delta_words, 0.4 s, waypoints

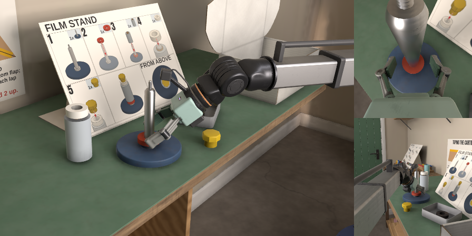R -45 475 914, -77 63 -9, -11 0 99, 80. Camera 522, 2 43 90, 100 -4 0

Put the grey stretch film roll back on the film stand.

R right 4 up 45 near 1 cw 1 tipright 1
